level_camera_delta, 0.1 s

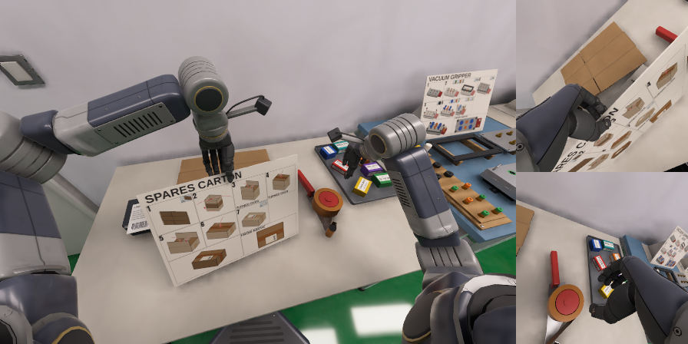R 281 417 402, 0 100 0, 30 0 95, 44, tips 15 18 124, 21 76 126, 4 76 125, -12 77 122, -28 79 109. L -76 357 315, 8 91 -41, 19 -42 -89, 0, tips 18 -41 123, 23 -54 126, 5 -51 123, -12 -47 121, -28 -50 109. Base. Head -3 47. Camera 1404, 0 73 68, 100 0 0

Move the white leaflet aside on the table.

R500500500500500500501t500500500i500500500m500499500r500500500l500500500 L487467507508502501501t500473486i496521490m499505498r501503499l500499500 B500500500
